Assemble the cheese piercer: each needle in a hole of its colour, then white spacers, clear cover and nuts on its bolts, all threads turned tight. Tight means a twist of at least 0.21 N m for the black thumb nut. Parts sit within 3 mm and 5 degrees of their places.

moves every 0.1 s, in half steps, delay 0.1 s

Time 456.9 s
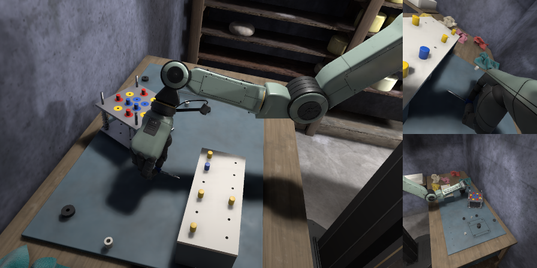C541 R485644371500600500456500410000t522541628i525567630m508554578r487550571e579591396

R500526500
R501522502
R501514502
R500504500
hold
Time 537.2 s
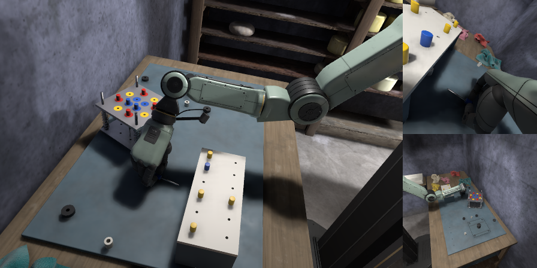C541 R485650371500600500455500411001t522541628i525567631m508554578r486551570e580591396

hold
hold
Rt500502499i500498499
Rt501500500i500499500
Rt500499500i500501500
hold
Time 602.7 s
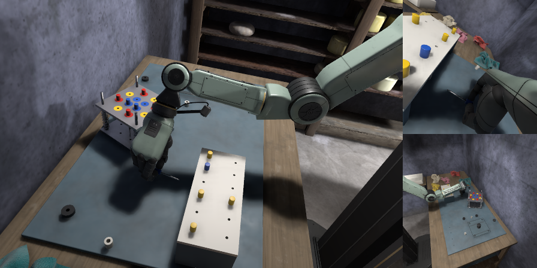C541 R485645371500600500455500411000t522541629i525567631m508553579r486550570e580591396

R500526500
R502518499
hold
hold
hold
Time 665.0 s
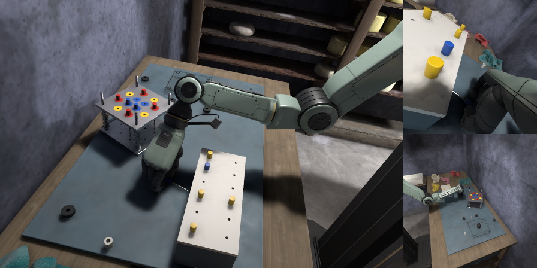C541 R492651370500600499452500412011t522535628i523578631m508552589r487549580e588597395

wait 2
Rt500501500i500498500
Rt500505500i501495500
Ri501495500
Ri501495500
Ri500495500
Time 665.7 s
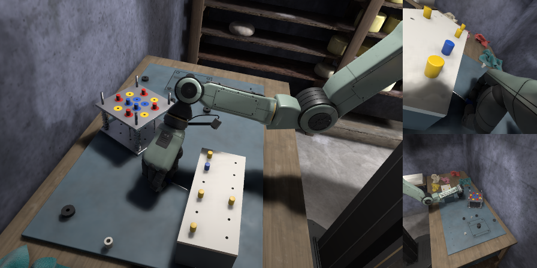C541 R492651370500600499452499412004t522539628i524573631m508552589r487549580e588597395

Ri500495500
Rt500501500i500495500
Rt500503500i500499500
Rt500500499i500499499
Rt501502499i501497498m500500498r500500498
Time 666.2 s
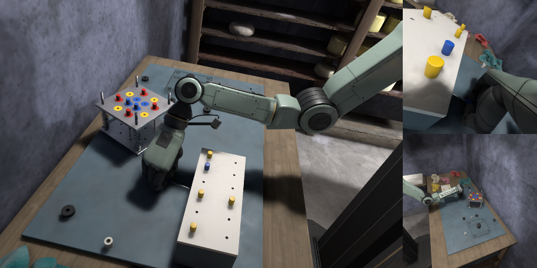C541 R492651370500600499452499412001t522541629i524569631m508552589r487549580e588597395

R500498500i501496498m500500496r500500496
R500490500t501504499i501496498
R500482500m500500496r500500496
R500478500m500500496r500500497
R498474501i500496499m500500496r500500497
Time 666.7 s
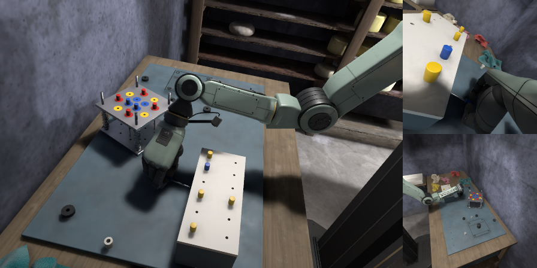C541 R492649370500600499452499412000t523541629i525567630m508552584r487549574e588597395

R496468501m500500496r500501497
R490464503t500504498r500501497
R479474506502498499500m500501498
R470490507502496499500m500501498r500501498
R472514506500496500500
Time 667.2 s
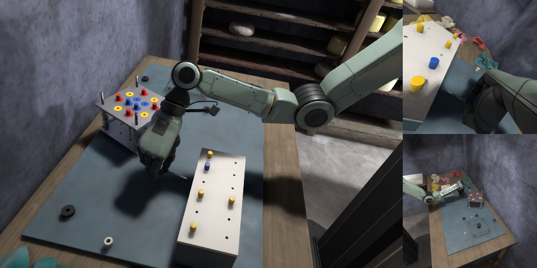C541 R489641371500600500453500412000t522541628i525567631m508553579r487550570e585595395

R478532504500496500500
R490534503
R496526501
R500522500
R502520499
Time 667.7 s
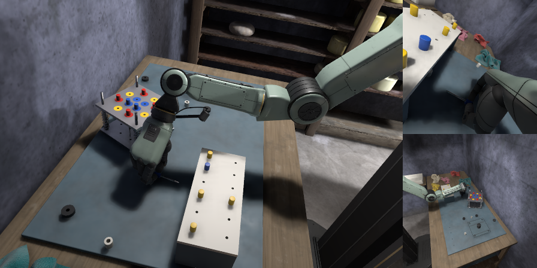C541 R485648371501600500455500411000t522541628i524567631m508553578r487551569e579591396

R502514499
R500504500
hold
hold
Rt500502499i500497498
Rt500501500i500499500
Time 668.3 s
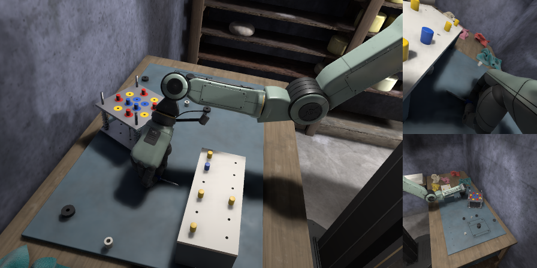C541 R485651371500600500455500411000t522541628i524567631m508553578r487551569e580591396

Rt500499500i500501500
hold
Rt500499500i500501500
Rt500499500i500501500
Rt500497500i499503500
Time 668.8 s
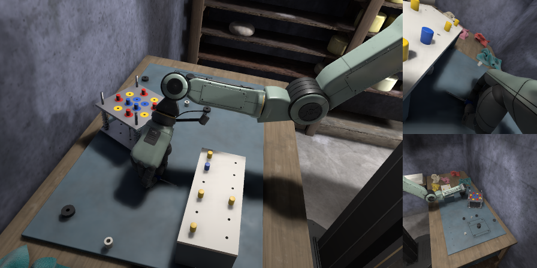C541 R485651371500600500455500411002t522539629i524569631m508553578r487551569e580591396

Rt500494500i499508499m500499504r500499503
Rt500495500m500500507r500499506
Rt500498500m500499508r500499507
Rt500501500m500500507r500499506
Rr500499504
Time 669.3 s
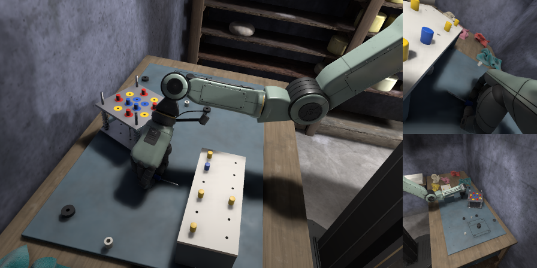C541 R485651371500600500455500411011t522534629i523577631m508552585r487549576e580591396

Rm499500503
Rr500500502
Rm500500501
hold
R500496500
R500484500
R500472500
